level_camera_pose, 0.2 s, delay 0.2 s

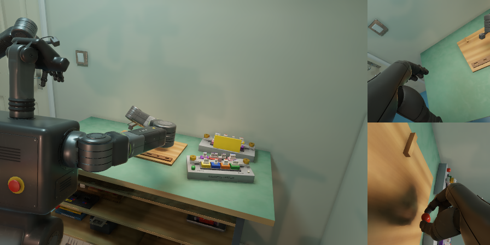R -51 554 1173, 52 71 -48, 68 0 74, 5, tips 15 33 124, 16 61 126, 6 45 65, -10 42 57, -22 42 52. L -531 238 1028, 0 100 0, -14 0 -99, 96, tips 15 12 123, 21 -106 124, 4 -106 125, -13 -107 122, -28 -104 102. Base. Camera 598, 3 34 94, 100 -9 0
R487639543552571452568500574005t500500500i500500500m500500500r500500500l500500500 L367559507500600500486500401096t500500500i500500500m500500500r500500500l500500500 B500500500

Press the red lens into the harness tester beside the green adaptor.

R487636543552571452568500574000t501508498i501493498r500500501
